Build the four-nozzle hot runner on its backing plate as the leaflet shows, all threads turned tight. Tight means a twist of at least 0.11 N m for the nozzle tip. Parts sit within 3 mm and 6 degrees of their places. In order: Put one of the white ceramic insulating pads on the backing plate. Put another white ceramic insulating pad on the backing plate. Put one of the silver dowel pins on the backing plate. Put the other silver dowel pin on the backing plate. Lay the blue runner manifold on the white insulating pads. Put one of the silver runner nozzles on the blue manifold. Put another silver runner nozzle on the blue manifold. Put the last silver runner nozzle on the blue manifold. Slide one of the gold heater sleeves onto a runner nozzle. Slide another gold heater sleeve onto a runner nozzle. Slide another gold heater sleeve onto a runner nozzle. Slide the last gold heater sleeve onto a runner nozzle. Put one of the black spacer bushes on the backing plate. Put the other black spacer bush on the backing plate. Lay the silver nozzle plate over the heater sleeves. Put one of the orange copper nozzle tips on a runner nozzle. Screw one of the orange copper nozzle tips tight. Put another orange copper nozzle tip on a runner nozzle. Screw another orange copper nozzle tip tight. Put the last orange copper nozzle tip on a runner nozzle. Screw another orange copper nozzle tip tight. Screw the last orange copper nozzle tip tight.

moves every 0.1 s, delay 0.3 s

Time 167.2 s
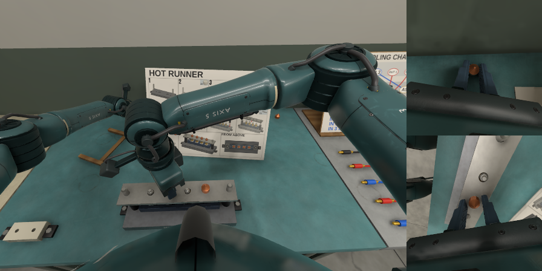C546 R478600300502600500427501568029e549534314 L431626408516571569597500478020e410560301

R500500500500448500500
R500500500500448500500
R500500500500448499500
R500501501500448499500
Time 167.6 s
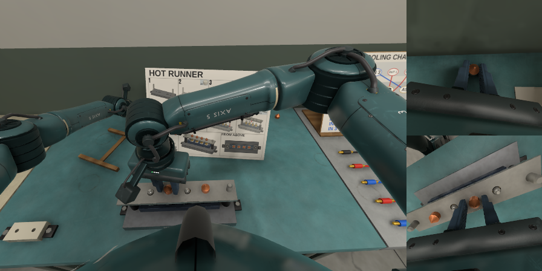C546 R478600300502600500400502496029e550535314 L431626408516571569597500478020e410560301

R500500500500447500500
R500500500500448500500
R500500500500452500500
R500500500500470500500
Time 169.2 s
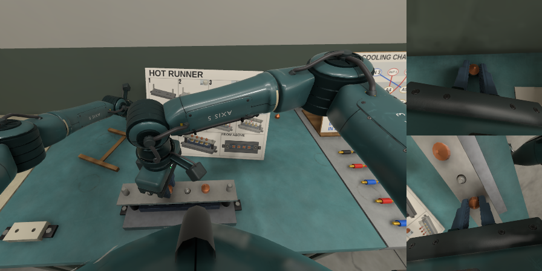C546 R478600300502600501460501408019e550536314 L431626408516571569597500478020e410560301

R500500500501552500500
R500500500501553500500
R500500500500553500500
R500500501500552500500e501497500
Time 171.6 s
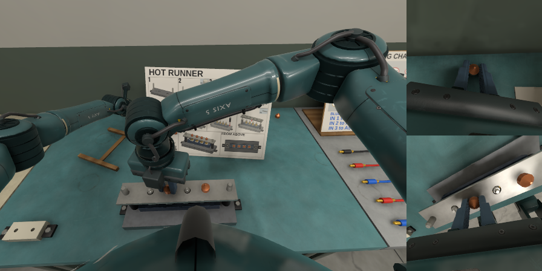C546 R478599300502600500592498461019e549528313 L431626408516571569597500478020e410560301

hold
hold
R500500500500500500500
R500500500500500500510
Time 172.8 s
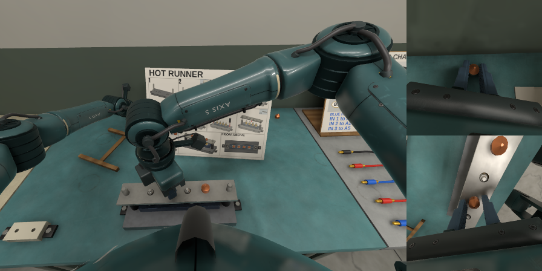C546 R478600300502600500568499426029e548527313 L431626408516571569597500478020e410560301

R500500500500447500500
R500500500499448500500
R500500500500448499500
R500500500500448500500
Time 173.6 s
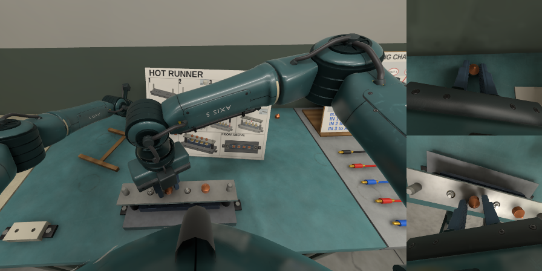C546 R478600300502600500575499566029e549531313 L431626408516571569597500478020e410560301

R500500500500447499500
R500501500499448500500
R500501500499448500500
R500500500500448500500
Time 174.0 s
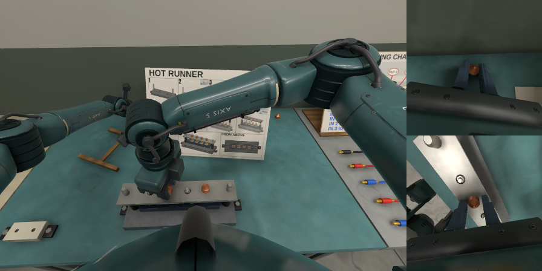C546 R478600300502600501506499600029e549532313 L431626408516571569597500478020e410560301

R500499500500448500500
R500500501500448500500
R500500501500447500500
R500500500500448499500
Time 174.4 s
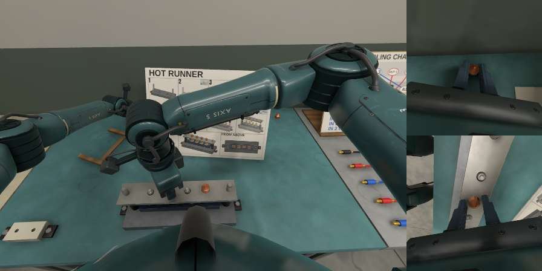C546 R478600300502600500434501575029e550534314 L431626408516571569597500478020e410560301

R500500499500448499500
R500500500499448500500
R500500500499448500500
R500500500500448499500
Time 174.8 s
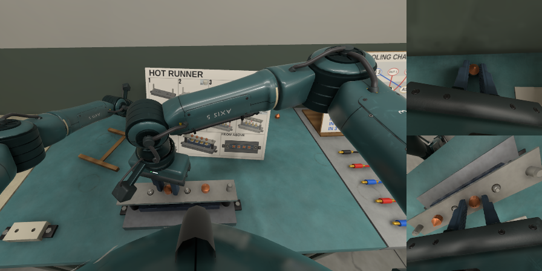C546 R478600300502600501400502506029e550535314 L431626408516571569597500478020e410560301

R500500500500448499500
R500500500500447500500
R500500500500448500500
R500500500500451500500
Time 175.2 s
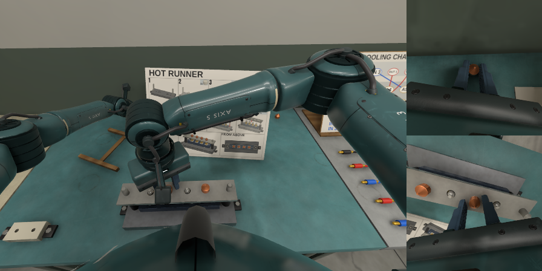C546 R478600300502600501425502434029e550535314 L431626408516571569597500478020e410560301

R500500500500469500500
hold
hold
R499500500500500500471
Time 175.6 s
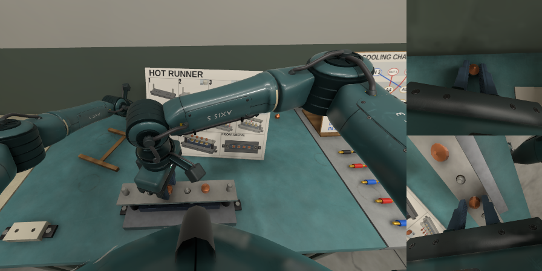C546 R478600300501600501481501402029e550536314 L431626408516571569597500478020e410560301

hold
R500500500
hold
R500500501500504500500
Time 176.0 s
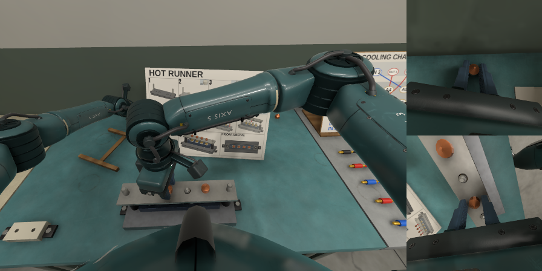C546 R478600300501600501482501402021e550536314 L431626408516571569597500478020e410560301

R500500501500523500500
R500500500500543500500
R500500500500552500500
R500500500500554500500e500496500
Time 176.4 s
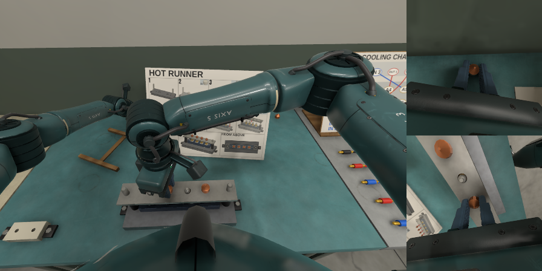C546 R478600300501600500476501403020e550536314 L431626408516571569597500478020e410560301

R500500500500554500500
R500500500500554500500
R501500500501554500500
R501500501501554500500
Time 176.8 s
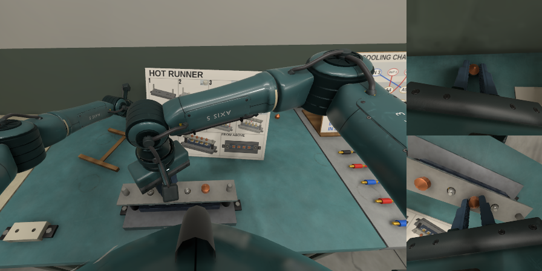C546 R478601300502600500410502456020e550536314 L431627408516571569597500478020e410560301

R500500501500554500500
R500500500500554500500e501497500
R500501500501555500500
R500501500501554500500
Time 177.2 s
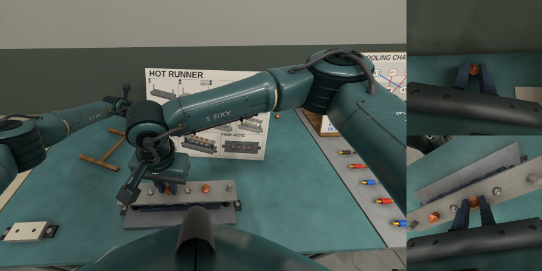C546 R478601300502600500406502535020e550535314 L431627408516571569597500478020e410560301

R500500500500554501500
R500500500500554501500e502496500
R500501500501554500500
R500501500501554500500
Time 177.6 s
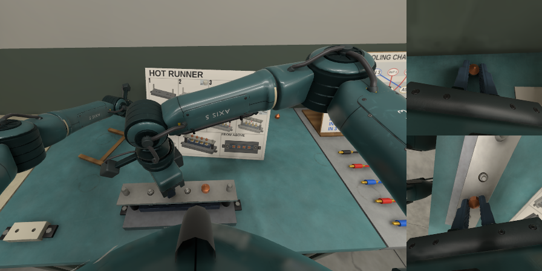C546 R478600300502600500461501592020e549534314 L431626408516571569597500478020e410560301

R500501501501554500500
R500501501500554500500
R500500501500554500500e498494499
R501500500501554500500
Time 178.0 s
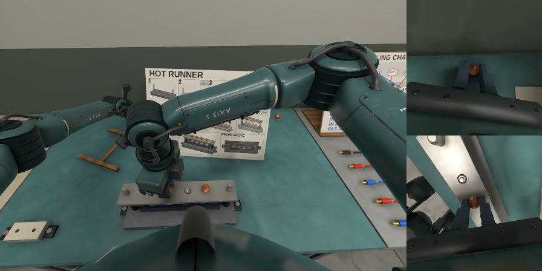C546 R478601300502600500540499592020e549533313 L431627408516571569597500478020e410560301

R501500500501554500500
R501500500500552500500
R500501500500543500500
R500500500500533499500
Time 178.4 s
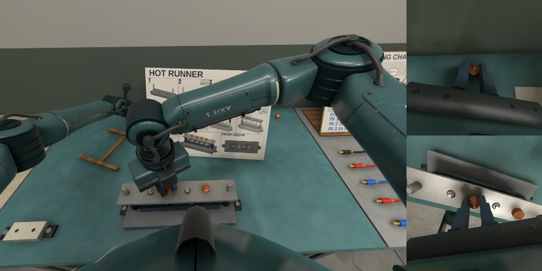C546 R478600300501600500594499535020e549531313 L431626408516571569597500478020e410560301

R500500500500528499500
R500500500500527500500
R501500500500526500500
R501500500500525500500
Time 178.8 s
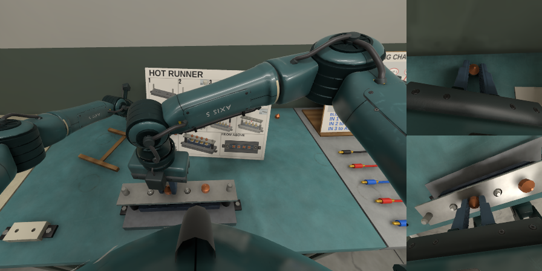C546 R478600300502600500598498481020e549530313 L431626408516571569597500478020e410560301

R500500500500516500500
hold
hold
R500500500500506500500
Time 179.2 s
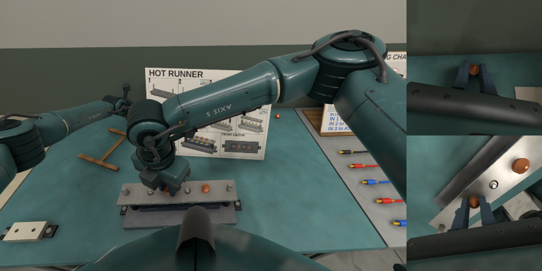C546 R478600300501600500587499450020e549529313 L431626408516571569597500478020e410560301

R500500500500511500500
R500500500500512500500
R500500500500512500500
hold
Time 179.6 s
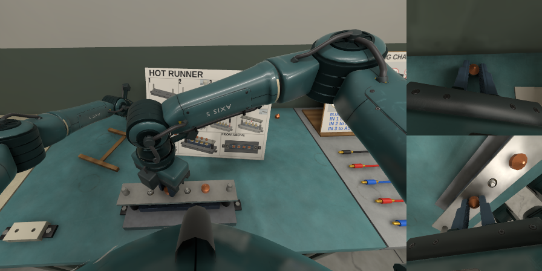C546 R478600300501600500582499443020e549529313 L431626408516571569597500478020e410560301

hold
R500500500500501500500
hold
hold
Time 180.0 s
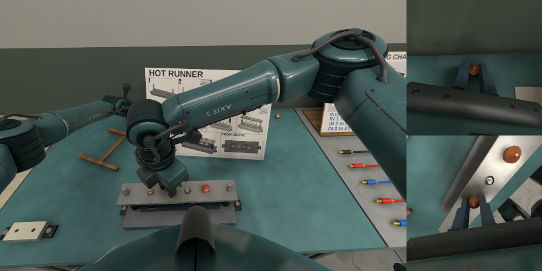C546 R478600300501600500576499435020e549529313 L431626408516571569597500478020e410560301

R500500500500507500500
R500500500500514500500
R500500500500517500500
R500500500500516500500
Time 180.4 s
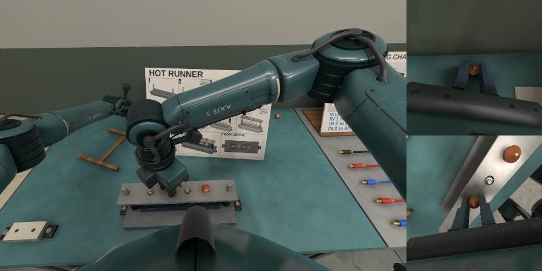C546 R478600300501600500573499431020e549529313 L431626408516571569597500478020e410560301

R500500500500510500500
hold
hold
R500500500500500500510
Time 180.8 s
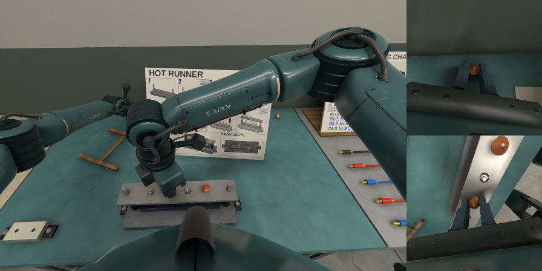C546 R478600300501600500557499418019e549528313 L431626408516571569597500478020e410560301

hold
hold
hold
R500501500500497500500
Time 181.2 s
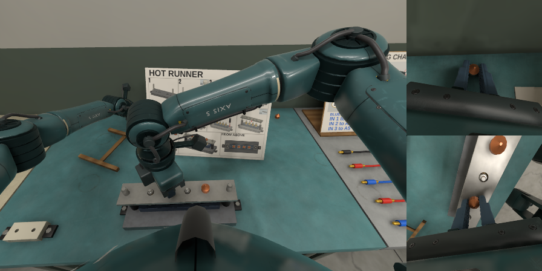C546 R478600300501600500557499418024e549528313 L431626408516571569597500478020e410560301

R500500500500479500500
R500500500500459499500
R500500500500449499500
R500500500500448500500
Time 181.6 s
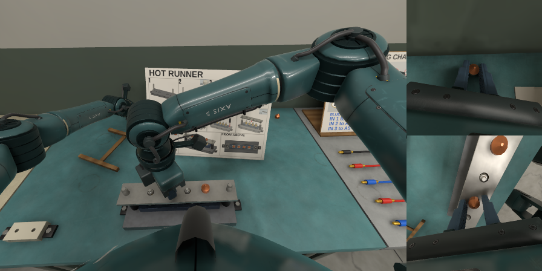C546 R478600300501600500567499426029e549529313 L431626408516571569597500478020e410560301

R500500501500448500500
R500500501500448500500
R500500500499448500500
R500500500499451500500
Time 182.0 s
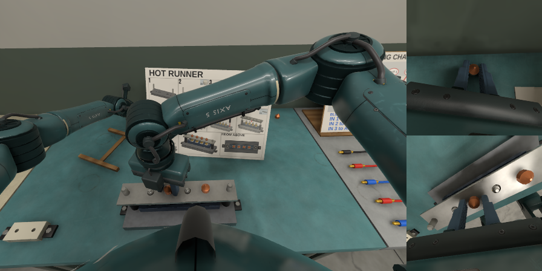C546 R478600300502600500600498493029e549530313 L431626408516571569597500478020e410560301

R500500500500469500500
hold
hold
R500500500500500500471
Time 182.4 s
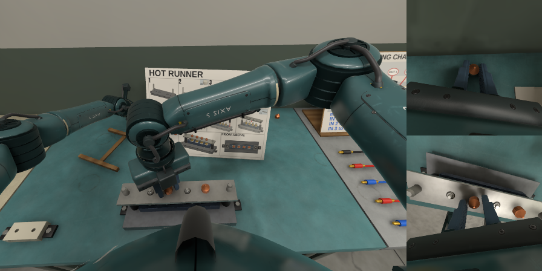C546 R478600300502600500583499555029e549532313 L431626408516571569597500478020e410560301

hold
hold
hold
R500500500500502500500
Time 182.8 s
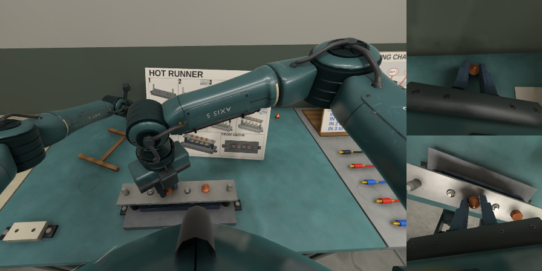C546 R478600300502600500582499557020e549532313 L431626408516571569597500478020e410560301

R500500500500509500500
R500500500500516500500
R500500500500519500500e498494499
R500500500500519500500
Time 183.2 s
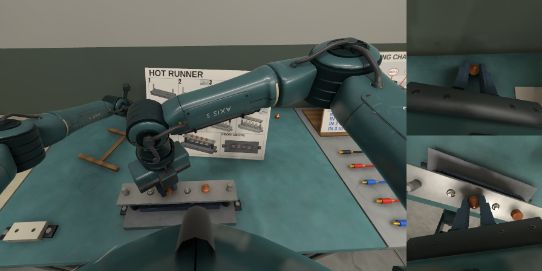C546 R478600300502600500585499552019e549532313 L431626408516571569597500478020e410560301

R500500500500512500500
R500500500500505500500
hold
hold
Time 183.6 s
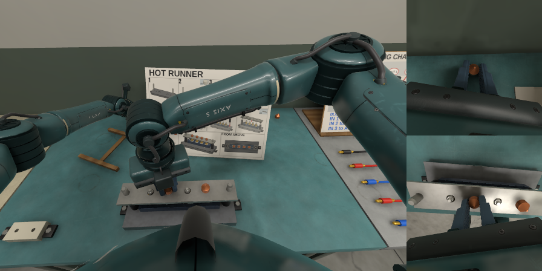C546 R478600300502600500595499531020e549530313 L431626408516571569597500478020e410560301

R500500501500500500510
hold
hold
hold
R500497500 L500498499
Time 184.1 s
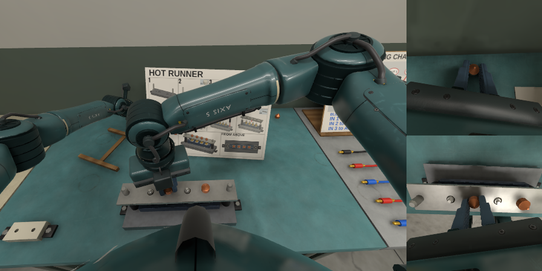C546 R478600300502600500595499530026e549530313 L431626408516571569597500478020e410560301

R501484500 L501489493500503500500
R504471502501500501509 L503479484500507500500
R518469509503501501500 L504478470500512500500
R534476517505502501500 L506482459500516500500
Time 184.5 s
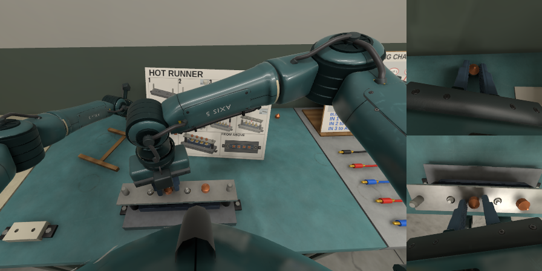C546 R478600300502600500595499530030e549530313 L431626407516571569597500478020e409560301

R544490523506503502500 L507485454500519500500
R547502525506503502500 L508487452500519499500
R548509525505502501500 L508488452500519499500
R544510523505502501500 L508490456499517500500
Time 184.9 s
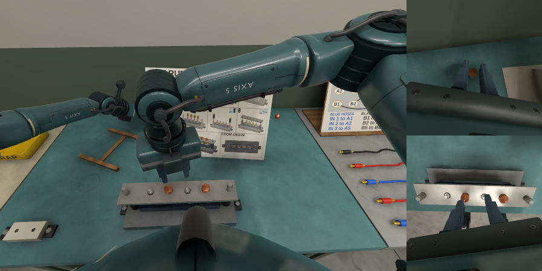C546 R488588306499600506596499528039e565523311 L433617393529571565591501459021e390552290

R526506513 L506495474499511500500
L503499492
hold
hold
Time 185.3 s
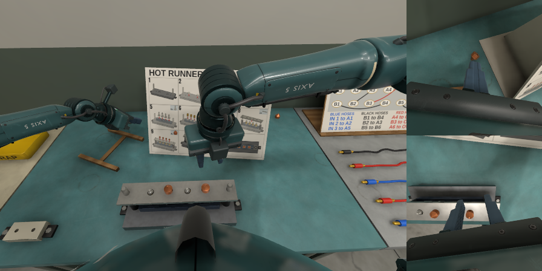C546 R507591315497599513597500524039e583525307 L436612375544571556578500438000e380551280

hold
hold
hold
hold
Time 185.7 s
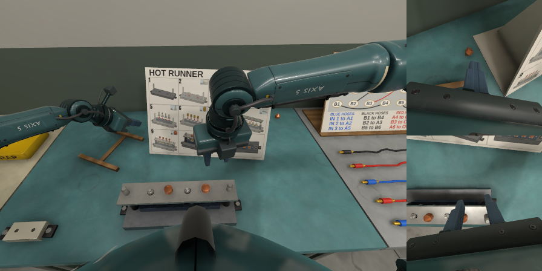C546 R507591315497599513597499524039e583525307 L436612374545571554577500436000e380551279

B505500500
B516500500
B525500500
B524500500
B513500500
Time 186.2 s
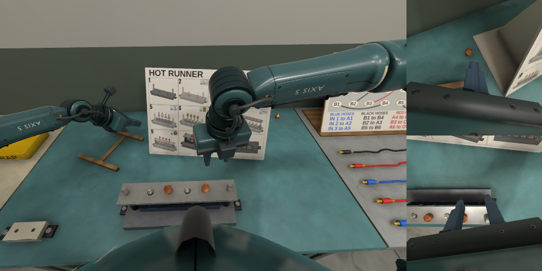C546 R507591316497599513597499524039e583525309 L436611374545571555577500436000e380551282

hold
hold
hold
hold
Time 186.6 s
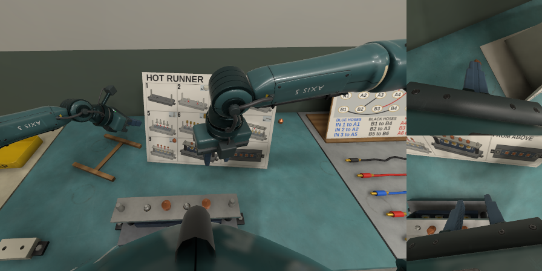C546 R507591315497599513597499524039e583525307 L437612374545571554577499436000e380551279

hold
hold
R513496506502501500500 L503497501498504502500
R528493512503501501500 L505495503495509504500
